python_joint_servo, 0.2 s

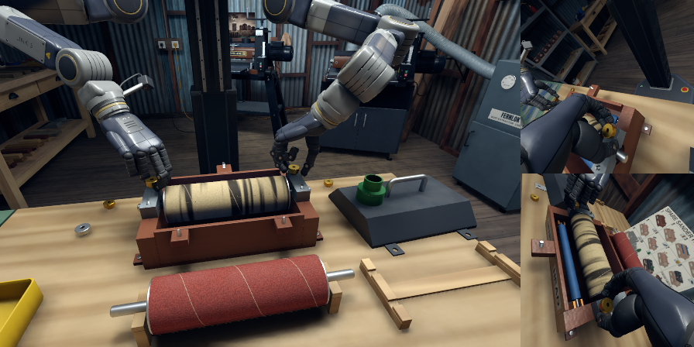R joints 61 84 -116 113 62 -33 18, 417 -143 116, -1 0 -100, 70 72 -1, 28, tips 15 26 124, 23 68 125, 6 69 125, -10 40 65, -21 39 59. L joints 45 73 -95 79 111 -85 -98, 419 158 117, 1 -1 -100, 63 78 -1, 28, tips 15 -25 124, 24 -68 126, 7 -69 126, -10 -40 66, -22 -39 60. Torso joints 678. Base. Camera 931 -14 397, -86 16 -48, 18 98 0
right.servo_j([1.070, 1.469, -2.022, 1.977, 1.091, -0.580, 0.316])
right.gripper.move(0.028)
right.move_thumb(0.015, 0.026, 0.124)
right.move_index(0.023, 0.068, 0.125)
right.move_middle(0.006, 0.069, 0.125)
right.move_ring(-0.010, 0.040, 0.065)
right.move_little(-0.021, 0.039, 0.059)
left.servo_j([0.789, 1.274, -1.664, 1.380, 1.946, -1.481, -1.712])
left.gripper.move(0.028)
left.move_thumb(0.015, -0.025, 0.124)
left.move_index(0.024, -0.068, 0.126)
left.move_middle(0.007, -0.069, 0.126)
left.move_ring(-0.010, -0.040, 0.066)
left.move_little(-0.022, -0.039, 0.060)
torso.move(0.678)
base.move(0.000, 0.000, 0.000)

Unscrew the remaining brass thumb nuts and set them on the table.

right.servo_j([1.103, 1.306, -1.958, 2.051, 0.744, -0.835, 0.716])
right.move_middle(0.006, 0.069, 0.126)
right.move_ring(-0.010, 0.041, 0.065)
right.move_little(-0.021, 0.039, 0.058)
left.servo_j([0.672, 1.299, -1.669, 1.288, 1.949, -1.612, -1.917])
left.move_middle(0.006, -0.069, 0.125)
left.move_ring(-0.010, -0.041, 0.065)
left.move_little(-0.021, -0.039, 0.060)
